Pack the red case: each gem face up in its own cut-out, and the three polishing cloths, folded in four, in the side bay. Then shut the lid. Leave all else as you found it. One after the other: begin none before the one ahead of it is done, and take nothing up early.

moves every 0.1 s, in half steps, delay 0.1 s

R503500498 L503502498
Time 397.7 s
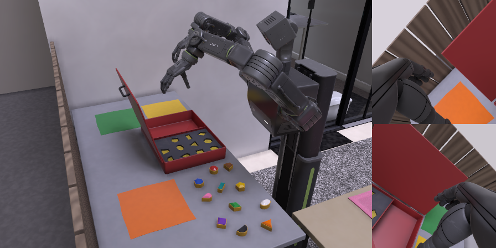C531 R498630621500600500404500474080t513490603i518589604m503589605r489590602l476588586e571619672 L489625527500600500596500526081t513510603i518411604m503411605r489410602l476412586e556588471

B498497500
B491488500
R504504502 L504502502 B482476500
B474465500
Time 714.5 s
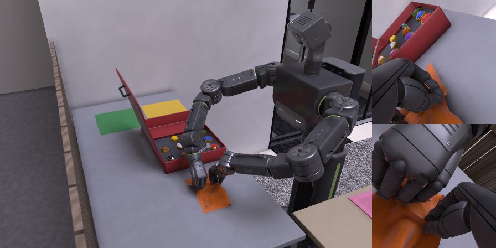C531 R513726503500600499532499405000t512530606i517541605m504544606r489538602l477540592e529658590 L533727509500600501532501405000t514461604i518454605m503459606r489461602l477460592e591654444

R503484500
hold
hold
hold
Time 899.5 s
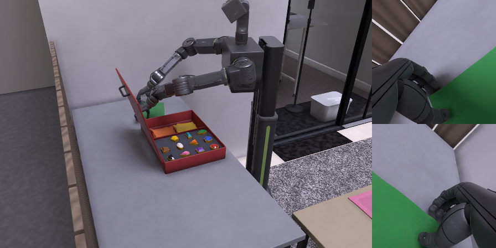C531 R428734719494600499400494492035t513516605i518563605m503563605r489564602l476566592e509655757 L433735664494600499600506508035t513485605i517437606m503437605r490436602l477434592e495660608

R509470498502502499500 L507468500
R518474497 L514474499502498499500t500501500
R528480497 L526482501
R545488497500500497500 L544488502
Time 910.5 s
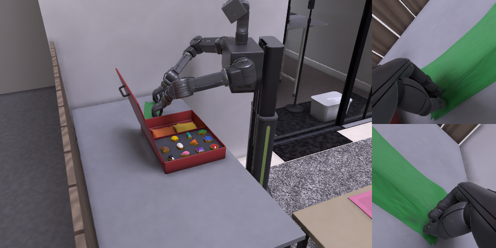C531 R452735718497600499400497492000t511529605i517541605m503543606r489542602l476543592e521656768 L455735667497600500600503508000t513469605i518457606m503456606r489458603l476457592e495660602

Ri501512501m500508500r500507500 Lt500504500i500491500m500493500l501493500
Rt501497500i500509500m500504500l500505500 Lt500504500i500495499m500497500r500496500l501497499
Ri500505499 L502502499t500504501i500499500
Rt501498500
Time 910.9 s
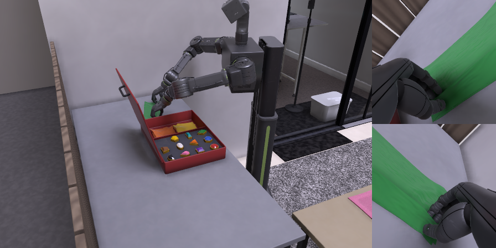C531 R452736718497600499400497492011t512529604i518552606m503551605r489551603l476553592e521656768 L455736667497600500600503508010t513472604i518448605m503449605r489450603l477448592e495660602

R502502499t501493500i500504499m500504500r500505500l500505500 Lt500507500i500496500m500496500r500495500l500495500
R502504499t501492500i500503500 L502504499t500508500
Rt501493500 L502506499
R502506499t500495500 Lt500505500
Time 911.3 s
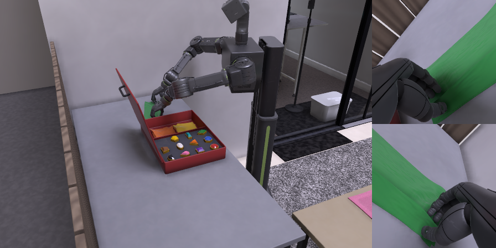C531 R452736718497600499400497492019t513523604i518556605m503554605r489555602l476557592e521656768 L454736667497600500600503508019t513477604i518445605m503446605r489445603l477443592e495660602

Rt500491500i500504500m500505500r500505500l500504500 Lt500509500i500495500m500495500r500495500l500495500
Rm500506500 Lt500509500i500496500
Rt500491501m500506500 Lt500508500l500497500
hold
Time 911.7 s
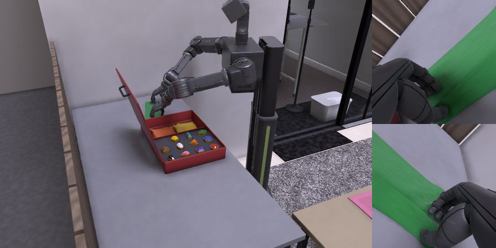C531 R452736718497600499400497492027t513519603i518559605m503558605r489559603l476561592e521656768 L454736667497600500600503508028t513482604i518441605m503442605r489441603l477439592e495660602

Rt500489501i500505501m500508501r500505500l500505500 Lt500509500i500495500m500495500r500495500l500495500
Rm500505501
Ri500503500m500502500 Lt500508501
L502506499t500505501l500499500
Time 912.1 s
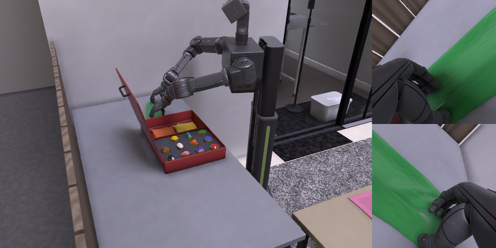C531 R451736718497600499400497492040t513512604i518563606m503565605r489564603l476566592e521656768 L455736667497600500600503508040t512489603i518436605m503436605r489436603l477434592e495660602

Rm500499500 Lt500501501i500501500r500502499l500502500
R503504500t500497501 Lt501491500i500504500m500502500r500506499l500506500
Rt500504500i500497500r500495500l501496500 L502506499t501485498i500507499m500503499
Rt500512499i500494499m500498499r500494500l500494500 Lt500498500i499500500m500500501r500499500l500499500
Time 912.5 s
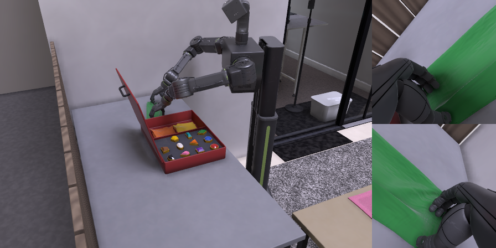C531 R452736718498600499400497492040t513511605i518563605m503564605r489564603l477565592e521656768 L455736667497600500600503508033t512484604i518440605m503438605r489440602l477439592e495660602

R502506499t501517497i500492498m500497499l500495500 L500504497t500501501i500496501m500498501r500495500l500495500
Rt501514498i500494499m500496499r500496500l500496500 Li500495501
Rt500505499m500497500r500496500l500496500 Lt500504501
Rt500499501r500496500l500496500 Lt500505501
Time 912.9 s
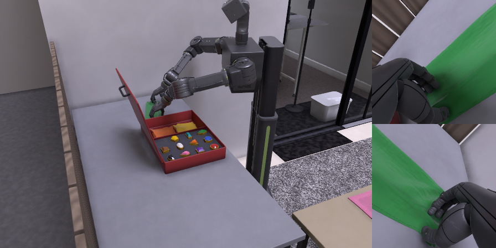C531 R452736718497600499400497492020t513525602i518555604m503561604r489557603l477559592e521656768 L454736667497600500600503508034t513483604i518436606m503436606r489435602l477434592e495660602

Ri500500501m500498501r500496500l500497500 Lt500505501
Rt500497502l500498500 Lt500505501
Rm500498500r500498500l500498500
Ri500499500m500498500r500497500l500497500 Lt500505500
Rt500496500i500501500m500499500r501500500l500500501 Lt500509500i500496500m500496500r500496500l500496500
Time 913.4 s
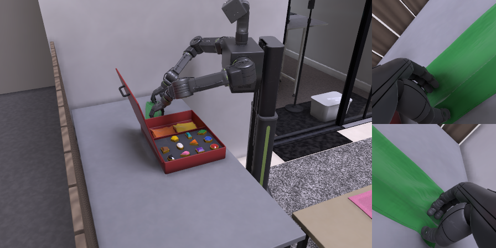C531 R452736718497600499400497492019t513525604i518555605m503558605r489553603l476554592e521656768 L455735667497600500600503508037t513485605i518436606m503436606r489435602l477434592e495660602

Rt499489501i500508501m500506501r500509501l500506501 Lt500516499i500490500m500490500r500491500l501492500
Rt499483501i500516501m500513501r500519500l498518500 L503504500t500516499
Rt500482501i500516500m500515500l500517499 Lt500513499r500495500
Rt500484500m500512499r500511499l501511499
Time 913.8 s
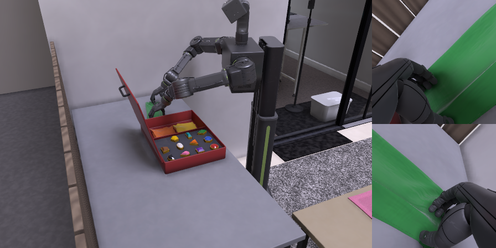C531 R452736718497600499400497492043t512514604i518569606m503569606r489568603l475570593e521656768 L455736667497600500600503508062t512501604i518426606m503426606r489427602l477426592e495660602

Rt501486499m500507499r500506499l502504499 Lt500495501i500501500m500502500r500504500l499503500
Rt501489499i500502500m500502500 Lt501486501i500504500m500504500r500505500l499504500
Rm500499501l501502500 Lt501479500i500507500m500505499
Rm500499500l500501500 L500504497l500501500
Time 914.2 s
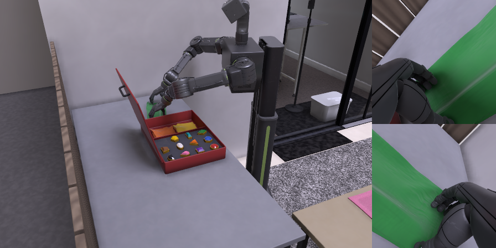C531 R452736718498600499400497492061t513501604i518574605m503575605r489574602l477573592e521656768 L455736667497600500600503508054t512496605i518429606m503429606r489430602l477429592e495660602

Rt500505501i500498500r500496500l500497500 Lt500503500i500496500m500496500r500495500l500498500
Rt500513501i500494500m500498500r500495500 Lt500511500l501496500
R502502499t501519500i500492500m500497500 Lt500513499
Rt501518500m500496500r500497500l500499500 L502504499t500510499
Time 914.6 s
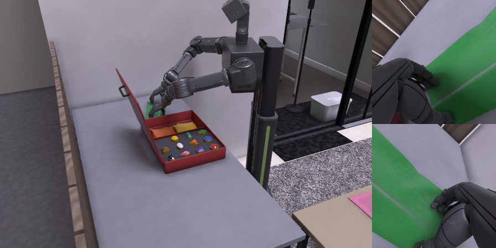C531 R452736718498600499400498492050t513508605i518568606m503572605r489570602l477571592e521656768 L455736667497600500600503508055t513494605i518427606m503426605r489426602l477426592e495660602

R500504500t501511499i500495499m500495499r500495500l500496500
Rt500493500i500504500m500499500r500502500l500502500 Ll500499500
Rt499485500i500509500m500504500r500507500l500504500
Rt499483500i500508500m500505501 Lt501500500
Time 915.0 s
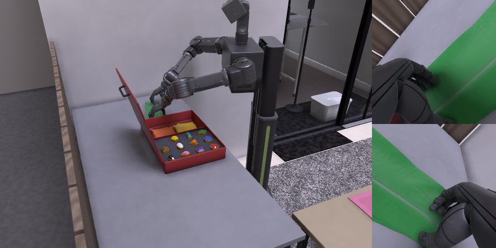C531 R452736718497600499400497492046t513511604i518570605m503570605r489571602l477572592e521656768 L455736667497600500600503508060t512499604i518426606m503426605r489426602l477425592e495660602

Rt499487500 Lt500499501
Rt500492499 Lt500498501
hold
Lt500497500
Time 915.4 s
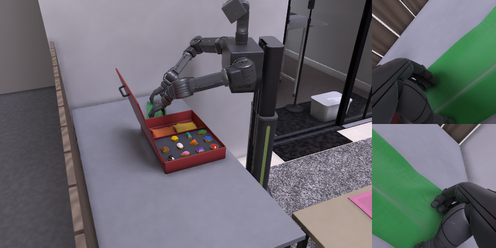C531 R452736718497600499400497492061t512500604i518574605m503573605r489574602l477573592e521656768 L455736667497600500600503508060t512499605i518426606m503426605r489426602l477425592e495660602

Rt500499500
Rt500501501 Lt501496500
Rt501502501
R502496499t501503500 L500496500t501496500
R502482499t501503500 L500484500500502500500
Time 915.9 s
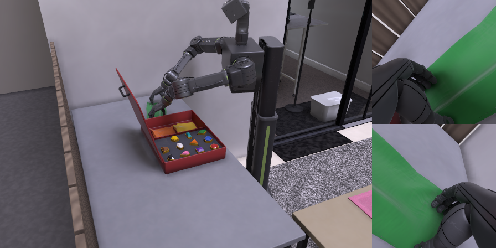C531 R452736718497600499400497492060t512500604i518574605m503573605r489574602l477573592e521656768 L455736667497600500600503508058t513497604i518426606m503426605r489426602l477425592e495660602

R502470499503498500500t501504500 L500470500500504500500t500497500
R502460499503496500500t500503500 L502462499499506498500t499500500
R502460499502492499500i500499500r500497500 L502460499499508498500t500499500i500499500r500502500l500502500
R503464498500490500500t500506500i500496500m500498499 L502464499500510497500t500494500i500501500m500502500
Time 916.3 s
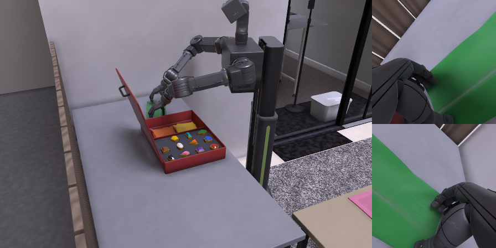C531 R452731718497600500400497491056t513504604i518574605m503574606r489574602l477573592e522654769 L455731667497600500600503506055t513494604i518426606m503426605r489426602l477425592e494657600

R500468497500488500500t500503500i500498500m500498500r500498500 L502468499502512499500t500499500i500500499r500502500
R498470497502484499500t500506500i500497500m500498500 L504470499502516499500t500498500m500501500
R494470495502478499500t499500500i499500500 L508472501500522500500t500502500i500502500m500501500e495468484
R490470493502472499500i500501500 L512474503499528498500m500501500e497472482
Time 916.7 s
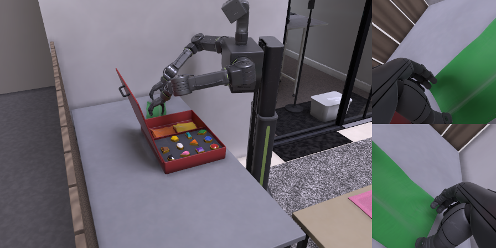C531 R451726718498600500401498484049t513510604i518570605m503572605r489572602l477573592e523651771 L455726667498600500600502499051t513491604i518427605m503428605r489428602l477427592e493654597

R486472491499466498500t500498500i500501500 L515474507499534498500e497470480
R482474489499462498500 L517474510500538497500e498472477
R479476488499458498500 L519474513502542499500e499474476
R477476485500454500500 L522476513502546499500e499472476
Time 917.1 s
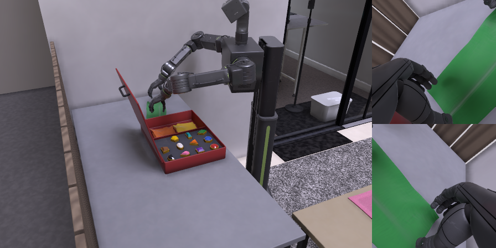C531 R450723717499600500405499470050t513508604i518571605m503571605r489572602l477573592e523648770 L457723668499600500599501484051t513492604i518429605m503428605r489428602l477427592e493650595

R475478486500450500500 L523478515500550500500
R475480486502448499500 L523480515500552500500
R473480487500448500500 L523484515499552498500
R475482486500450500500 L522486513500552497500
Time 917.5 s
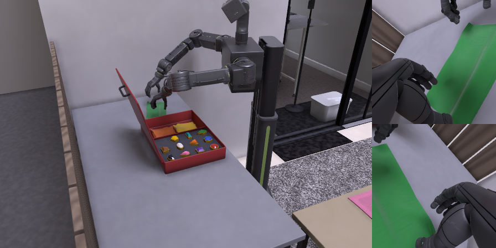C531 R445719715500600500417500444051t513508604i518571605m503571605r489572602l477573592e518644768 L460719671499600500590501457051t513492604i518429605m503428605r489428602l477427592e493646591

R477484485501450502500 L521488515500550500500
R479490485501450502500 L518490514500548500500e499472496
R483494483500452500500e472514476 L515494514500546500500
R485496483498456501500 L513496515502542499500
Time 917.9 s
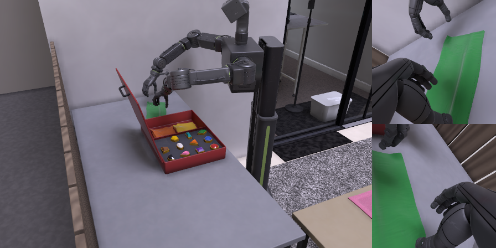C531 R442717713500600501432501427051t513508604i518571605m503571605r489572602l477573592e516645766 L463717673499600500578500437051t513492604i518429605m503428605r489428602l477427592e493643590

R488498484498458501500 L511498514502540499500
R491500482498460501500 L509500516502538499500e498500504
R493500478500460500500 L507500517500538500500e501510502
R495502476500460500500 L506502518500538500500e500522503
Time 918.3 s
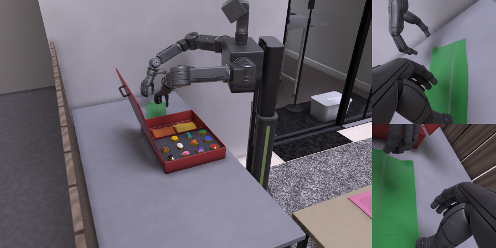C531 R439716711500600500453500412051t513508604i518571605m503571605r489572602l477573592e511648761 L464716676500600500560500420051t513492604i518429605m503428605r489428602l477427592e493641591

R497502472500462500500 L504502519501538502500e499520508
R499502471500462500500 L505502521501538502500
R501500467500462500500 L505502524501538502500
R501502464500462500500 L503502525502536499500
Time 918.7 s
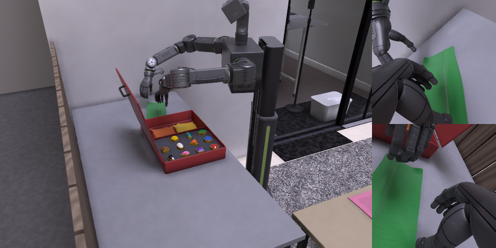C531 R439716707500600500472500404051t513508604i518571605m503571605r489572602l477573592e507651757 L465716679499600500543500410051t513492604i518429605m503428605r489428602l477427592e493643592

R503504463500462500500 L502504526502536499500
R503504460500464500500 L501504524502536499500
R505504459500464500500 L499506526501536502500
R508506460500464500500 L499506526501536502500
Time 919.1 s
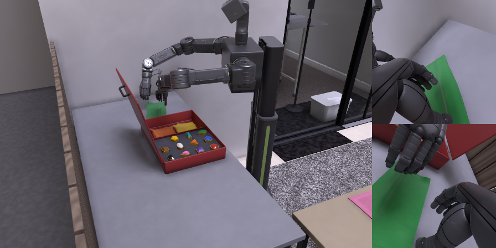C531 R439717701500600500491500400051t513508604i518571605m503571605r489572602l477573592e503653751 L465717683500600500525500403051t513492604i518429605m503428605r489428602l477427592e493647596

R508506467498470501500 L499506523501530502500
R505504476498480501500
hold
hold
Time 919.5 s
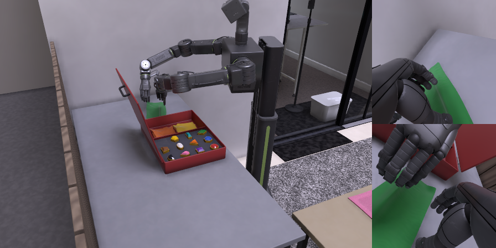C531 R439718697500600499506499400051t513508604i518571605m503571605r489572602l477573592e500654747 L464718686500600500510500401051t513492604i518429605m503428605r489428602l477427592e493651598

hold
hold
hold
R504514489 L497514510500502500500
R509528481 L495528521
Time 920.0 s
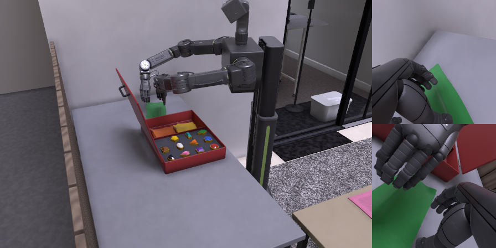C531 R439718696500600499507499400051t513508604i518571605m503571605r489572602l477573592e500654747 L464718687500600501509501400051t513492604i518429605m503428605r489428602l477427592e493652599

R509540476e494512485 L493540528500504500500
R509546476 L493544528500504500500
R507546480 L497544522
R507544485500502500500 L496544515
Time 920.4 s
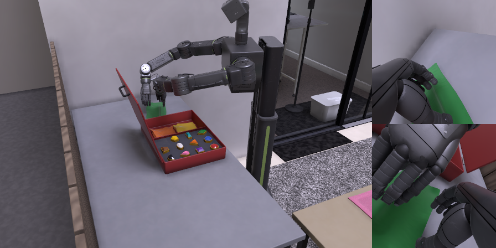C531 R440724693500600499507499400051t513508604i518571605m503571605r489572602l477573592e499657745 L463724691500600500507500400051t513492604i518429605m503428605r489428602l477427592e494657605

R506544491 L500544510501502502500e513544518
R505544494 L501544504e516550511
R502544496 L501544502e518554507
R502540499 L502542499e518552507
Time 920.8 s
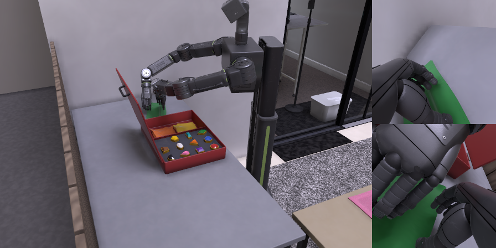C531 R441731692500600499507499400051t513508604i518571605m503571605r489572602l477573592e499660743 L463730692500600501506501400051t513492604i518429605m503428605r489428602l477427592e496664607

R502530499 L503532498
hold
L503510498
hold
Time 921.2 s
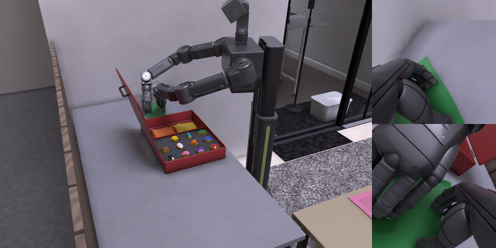C531 R441734692500600499507499400051t513508604i518571605m503571605r489572602l477573592e499663741 L463734692500600501506501400051t513492604i518429605m503428605r489428602l477427592e498669608

hold
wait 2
R502504499 L502504499
R502506499 L502506499
R502510499499500498500 L502510499502500499500
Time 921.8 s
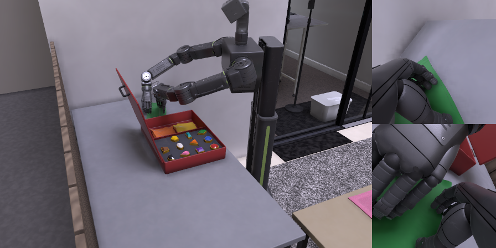C531 R441734692500600499507499400051t513508604i518571605m503571605r489572602l477573592e499663741 L463735692500600501506501400051t513492604i518429605m503428605r489428602l477427592e498669608

R502510499 L502512499
R502512499 L502512499
R503510498 L502512499
R503512498 L502514499
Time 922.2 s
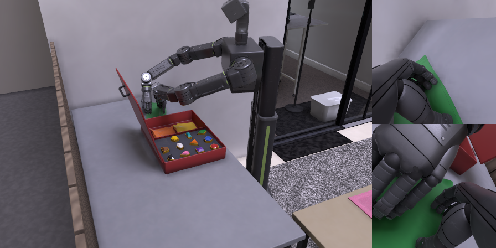C531 R441736692501600498507498400051t513508604i518571605m503571605r489572602l477573592e499664740 L463736692500600501506501400051t513493604i518429605m503429605r489428602l477427592e498670608

L502512499
L500510497
hold
hold
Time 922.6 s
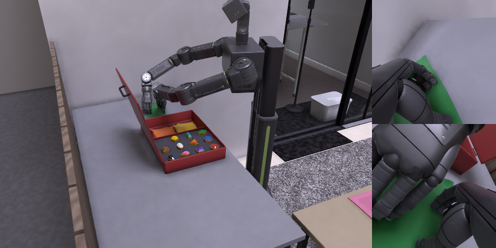C531 R441736691500600499506499400051t512507604i518571605m503571605r489572602l477573592e499664740 L463736692500600501507501400051t513493604i518429605m503429605r489428602l477427592e499670609

Rt500506500i500495500m500495500r500495500l500496500 Lt500494500i500505500m500505500r500505500l500505500
hold
Ri500495500m500495500r500495500l500496500 L502508499i500505500m500505500r500505500l500505500
Rt500506500i500495500m500495500r500495500l500496500 Lt500494500i500505500m500505500r500505500l500505500
Ri500495500r500495500l500496500 L502510499i500505500m500505500r500505500l500505500
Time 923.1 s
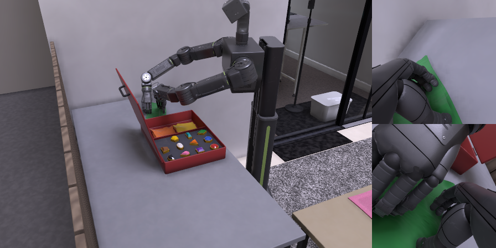C531 R441736691500600499506499400044t512509604i518566605m503565605r489565602l477568592e499664740 L463736692500600501507501400043t512490604i518434605m503434605r489434602l477434592e499671609

Ri500495500m500496500r500495500l500496500 Li500505500m500505500r500505500l500505500
Rt500506500i500495500m500496500r500495500l500496500 Lt501495500i500506500m500505500r500505500l500505500
Ri500495500m500496500r500495500l500496500 Li500506500m500505500r500505500l500505500
Ri500495500m500496500r500495500l500496500 L502508499t501495500i500506500m500505500r500505500l500505500
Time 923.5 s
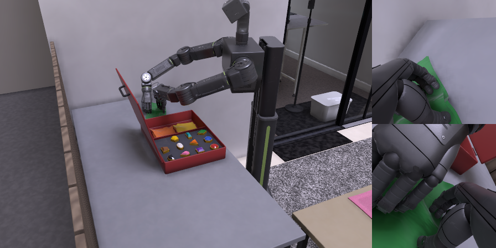C531 R441736691500600499506499400036t512512604i518561605m503560605r489559602l477562592e499664740 L463736692500600501507501400035t512488604i517441606m503440605r489441602l477440592e499671609

Rt501505500i500495500m500496500r500495500l500496500 Lt500495500i500506500m500505500r500505500l500505500
Rt500505500i500495500m500496500r500495500l500496500 L502510499t500495500i500506500m500505500r500505500l500505500
Rt500505500i500495500m500496500r500495500l500495500 Lt500495500i500506500m500505500r500505500l500505500
R503510500t500505500i500495500m500496500r500495500l500495500 Lt500495500i500506500m500505500r500505500l500505500
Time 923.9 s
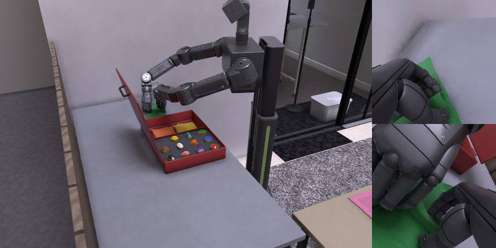C531 R441736691500600499506499400029t512515604i518557605m503555605r489553602l477558592e499664740 L463736693500600502507502400026t512485604i517447606m503446605r489446602l477446592e499671608

Rt500505500i500495500m500496500r500495500l500495500 L500510497t501495500i500506500m500505500r500505500l500505500
Rt500505500i500495500m500496500r500495500l500494500 Lt501494500i500506500m500505500r500505500l500505500
Rt500505500i500494500m500496500r500495500l500494500 Lt501494500i500506500m500505500r500505500l500505500
Rt500505500i500494499m500496500r500495500l500494500 Lt500494500i500507499m500505500r500505500l500505500
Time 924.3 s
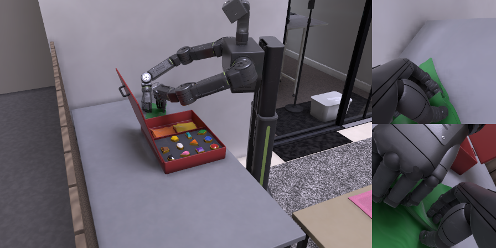C531 R441736691500600498506498400020t513518604i518552606m503550605r489547602l477551592e499664740 L463736693500600502507502400015t512480604i517453606m503452605r489453602l477452592e499671608

R501510502t500506500i500493499m500496500r500494500l500494500 Lt500493500i500508498m500506500r500505500l500505500
Rt500506500i500494500m500495500r500494500l500494500 Lt500495500m500506500r500505500l500505500
Rt500506500m500495500l500494500 Lt501498500m501506500r500505500l500504500
Rt500506500i500494499m500495500 Lt501492499i500503499m501502499
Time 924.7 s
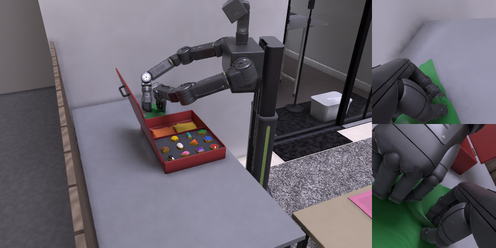C531 R441736691500600498506498400009t513523605i518546606m503544605r489539603l476542592e499664740 L463736693500600502506502400008t512479605i518460605m503457606r489459603l477459592e499671609

Rt499507500i500493498m500495500 Lt501486497i499505498m501503498
Rt499503500m500495500r500499500 Lt501483496i499506498m500503498
Rt499507498i499496498m500498499
Rt500513496i499493497m500497498
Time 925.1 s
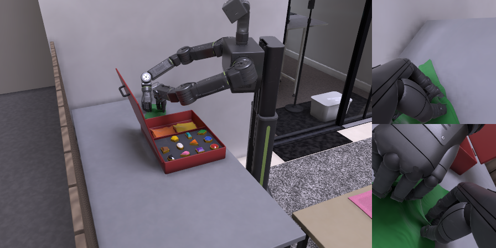C531 R441736691500600499506499400004t514524605i518542605m503540606r489538602l476540592e499664740 L463736692500600501506501400004t511477605i517462604m503458605r489460603l477460592e499671608

Rt500517495i499491497m500497498 Lt503484496i500506498m500504499
Rt501520494i499489496m501495498 L502508499t504479493i499508496m501505498
R502508499t501520493 Lt504477493i499509496
Ri498489495 L502506499m501505498
